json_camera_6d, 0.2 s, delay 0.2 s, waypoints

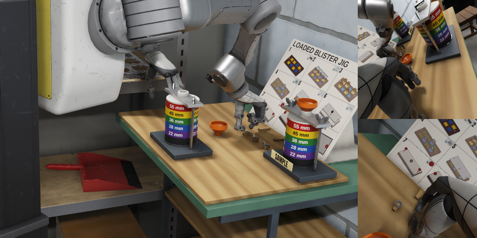R 213 31 1845, -3 93 37, 83 -18 53, 9, tips 16 31 122, 19 66 124, 7 47 80, -11 43 72. L -58 -69 1917, -5 94 35, -80 -25 54, 64, tips 12 -11 134, 25 -91 136, 7 -91 135, -11 -92 131. Base. Camera 685, 6 -94 -34
{"right": {"position": [0.213, 0.031, 1.845], "rotation": [-0.556, -0.319, 0.768, 0.831, -0.183, 0.526], "gripper": 0.009, "thumb": [0.016, 0.031, 0.122], "index": [0.019, 0.066, 0.124], "middle": [0.007, 0.047, 0.080], "ring": [-0.011, 0.043, 0.072]}, "left": {"position": [-0.058, -0.069, 1.917], "rotation": [-0.592, 0.252, -0.766, -0.804, -0.246, 0.541], "gripper": 0.064, "thumb": [0.012, -0.011, 0.134], "index": [0.025, -0.091, 0.136], "middle": [0.007, -0.091, 0.135], "ring": [-0.011, -0.092, 0.131]}, "base": [0.000, 0.000, 0.000]}

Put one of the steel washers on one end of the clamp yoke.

{"right": {"position": [0.212, 0.040, 1.849], "rotation": [-0.556, -0.319, 0.767, 0.831, -0.185, 0.525], "gripper": 0.002, "thumb": [0.018, 0.035, 0.122], "index": [0.019, 0.066, 0.123], "middle": [0.007, 0.047, 0.080], "ring": [-0.010, 0.043, 0.072]}, "left": {"position": [-0.059, -0.069, 1.917], "rotation": [-0.587, 0.251, -0.770, -0.808, -0.248, 0.535], "gripper": 0.064, "thumb": [0.012, -0.010, 0.134], "index": [0.025, -0.091, 0.136], "middle": [0.007, -0.091, 0.135], "ring": [-0.011, -0.092, 0.131]}, "base": [0.000, 0.000, 0.000]}
